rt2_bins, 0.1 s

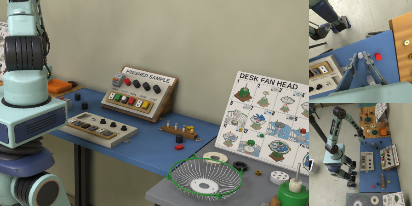R 318 258 55, 1 0 -100, 8 100 0, 18. Base. Camera -805 -987 704, 79 50 -35, 54 -84 5

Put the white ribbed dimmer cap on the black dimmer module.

0 129 114 134 128 128 104 255 128 128 128
